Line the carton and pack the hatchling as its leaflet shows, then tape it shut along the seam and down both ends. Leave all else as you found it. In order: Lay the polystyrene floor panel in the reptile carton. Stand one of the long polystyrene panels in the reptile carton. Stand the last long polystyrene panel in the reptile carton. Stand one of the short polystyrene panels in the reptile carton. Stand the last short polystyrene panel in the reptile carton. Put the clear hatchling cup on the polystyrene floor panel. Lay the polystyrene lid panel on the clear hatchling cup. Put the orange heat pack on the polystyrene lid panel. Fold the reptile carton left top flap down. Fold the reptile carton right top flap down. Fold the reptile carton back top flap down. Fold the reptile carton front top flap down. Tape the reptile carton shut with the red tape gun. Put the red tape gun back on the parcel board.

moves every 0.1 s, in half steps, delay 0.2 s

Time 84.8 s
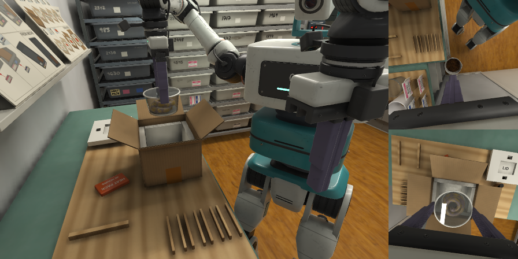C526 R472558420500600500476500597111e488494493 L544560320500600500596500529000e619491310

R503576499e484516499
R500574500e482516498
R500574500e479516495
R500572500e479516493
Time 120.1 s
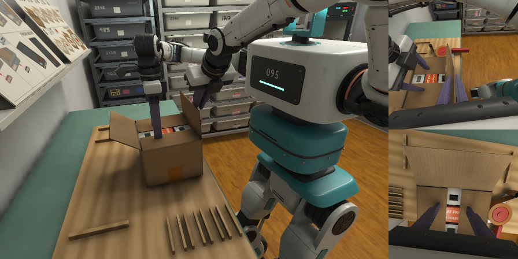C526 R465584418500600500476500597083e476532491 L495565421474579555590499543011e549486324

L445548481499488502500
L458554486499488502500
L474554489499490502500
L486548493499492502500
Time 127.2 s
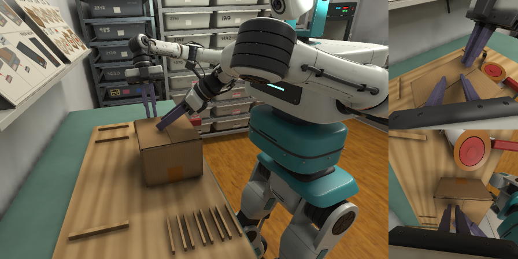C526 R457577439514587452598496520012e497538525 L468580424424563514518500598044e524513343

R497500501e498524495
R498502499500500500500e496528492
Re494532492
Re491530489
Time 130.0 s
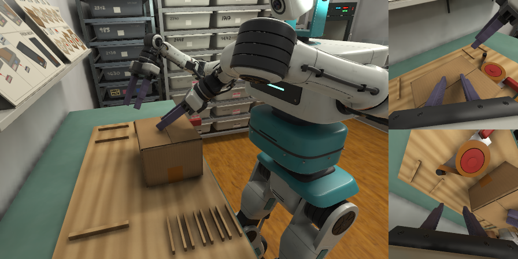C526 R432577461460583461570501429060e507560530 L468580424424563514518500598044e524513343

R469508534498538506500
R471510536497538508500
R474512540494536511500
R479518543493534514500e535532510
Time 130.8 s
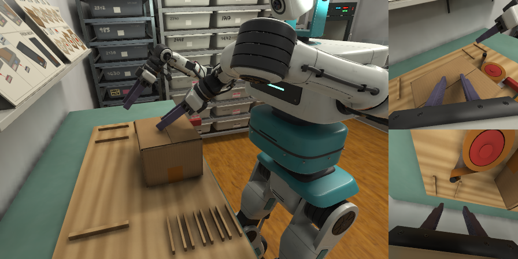C526 R423583479431569479528499404060e521575531 L468580424424563514518500598044e524513343

R532540547492498535500
R541538541491498537500
R560532529490498535500e653558430
R581524515491500533500e656536420
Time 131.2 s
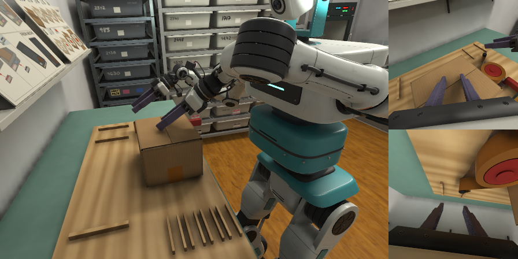C526 R430591490415546475528499404060e551596521 L468580424424563514518500598044e524513343

R596514499492502529500
R602508486494502523500
R599504481495502520500
R591504481494502519500e621440444
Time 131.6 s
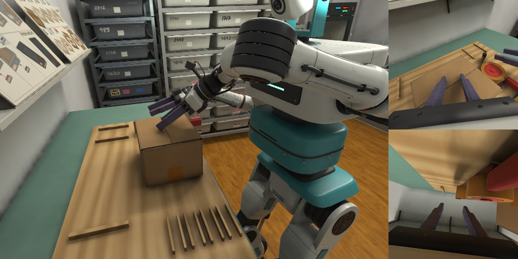C526 R450595490407525474527500404060e585598505 L468580424424563514518500598044e524513343

R584504482492502516500e599452420
R579504485495502515500e573472386
R560502485495500513500e544488390
R529498489
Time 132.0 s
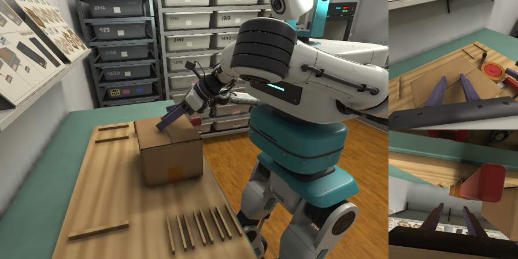C526 R470596488404513476524500403060e608588486 L468580424424563514518500598044e524513343

R504500493
hold
hold
hold
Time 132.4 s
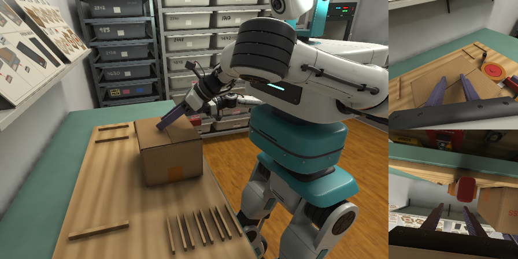C526 R474595487403509476524500403060e610587479 L468580424424563514518500598044e524513343

hold
R504524495
R508548490499498502500e497510472
R505556491e496508482
R502556494e494510487
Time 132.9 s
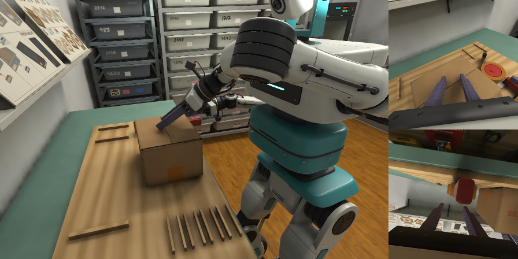C526 R475599486404509475525500403060e610588476 L468580424424563514518500598044e524513343

R501548498e495508496
R500534500e497502508
R498518499e501498511
hold
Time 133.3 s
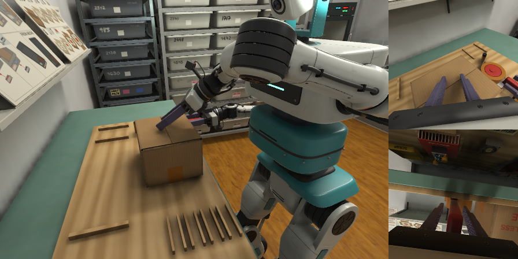C526 R475610485404508475525500403060e609590474 L468580424424563514518500598044e524513343

R499502502
R499502502501500498460
R500502500500500500460
R498500499500500500460
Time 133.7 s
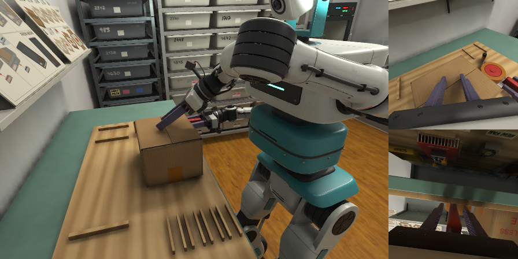C526 R475611485404508474526500403060e609590475 L468580424424563514518500598044e524513343

R497500501500500500460
R500500500500500500463
hold
hold
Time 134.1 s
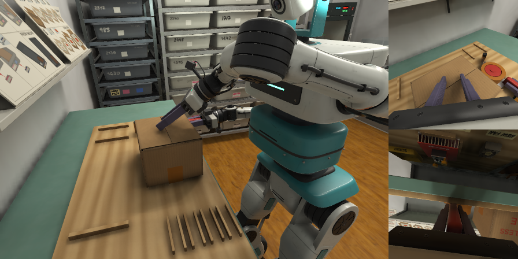C526 R475611485404508475525500403022e609590475 L468580424424563514518500598044e524513343

hold
hold
hold
hold
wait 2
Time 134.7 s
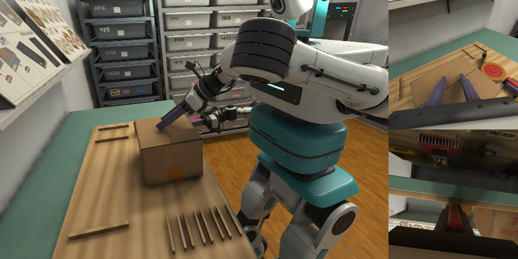C526 R475611485404508475525500403022e609590475 L468580424424563514518500598044e524513343

hold
R498472499
R492446497501500498500
R473442493501498496500
R453456490499498496500e478486609
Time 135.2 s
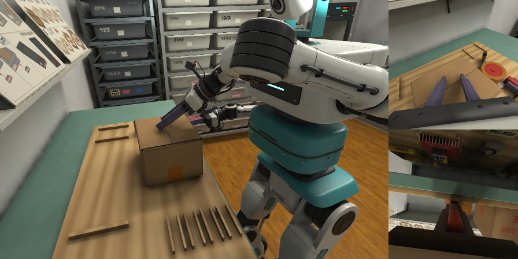C526 R475606485404511475525500403022e611586480 L468580424424563514518500598044e524513343

R444466489499498496500e458490617
R449472489501498496500e451502587
R453476488501498498500e452538522
R452476492498500499500e451564481
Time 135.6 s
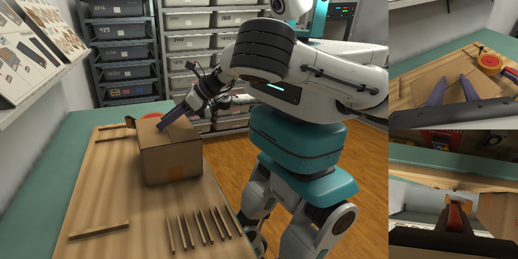C526 R465599483405517474527501404022e604583504 L468580424424563514518500598044e524513343

R455478491499500497500e447560482
R449482489501498496500
R427476484502498494500
R409468481501498490500
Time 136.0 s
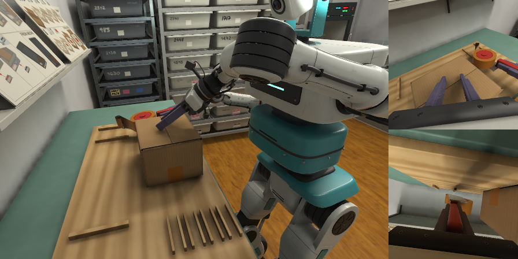C526 R455595481406522474527501404022e592597500 L468580424424563514518500598044e524513343

R403460480503498486500
R411452476503498484500
R428438469505498479500
R447426463507498475500
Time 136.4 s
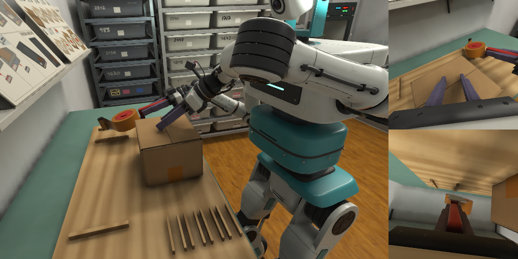C526 R435588477410535474528500404022e556608504 L468580424424563514518500598044e524513343

R469418462507498473500
R485418463508498471500e345398546
R493424470508498475500e383378551
R495432473507498479500e419368552
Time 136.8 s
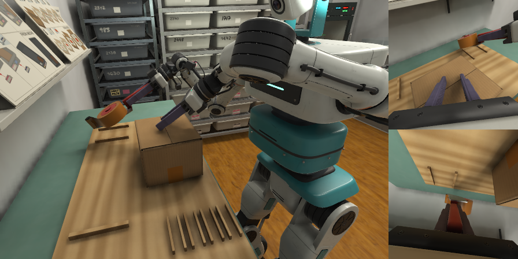C526 R428572469422558476530500404022e516591516 L468580424424563514518500598044e524513343

R496440473505500480500e438374538
R498446476502500482500e445404506
R500448477501498484500
R501448473501498484500
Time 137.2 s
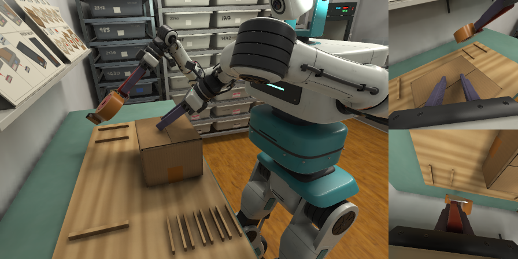C526 R428559464435573481529501404022e499563522 L468580424424563514518500598044e524513344

R504448470501498479500
R510448465501496477500e452432456
R515446463500494475500e472402482
R519446462497496472500e487392494 Le498506499
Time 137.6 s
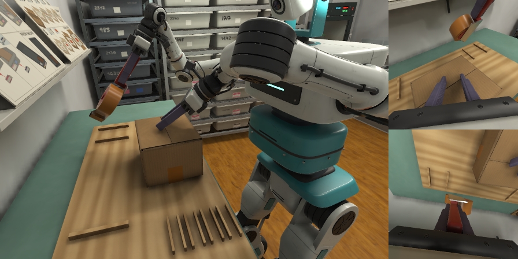C526 R429549458450585482531498405022e486551511 L468580424424563514518500598044e524513344

R524450462496496469500e494396487
R529454459496496469500e500404483
R533454459496496469500e506410481
R535456459494496468500e508416475
